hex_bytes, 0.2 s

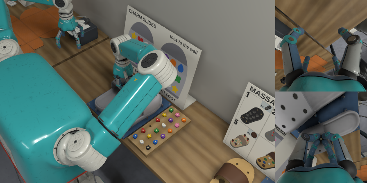R -66 982 965, 0 100 -1, -85 0 52, 11, tips 0 -12 123, 12 0 123, 0 12 123, -13 0 124. L -311 918 1188, -1 100 0, 67 0 -75, 109, tips 0 61 123, 61 0 123, 0 -61 123, -61 0 123. Base. Camera 1075, -1 73 69, 100 1 0

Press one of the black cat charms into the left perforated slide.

80080A876800800800FFF8008677C077180079780077179788E80078C800800800800800800244800800800800800800800800800800800800800800800
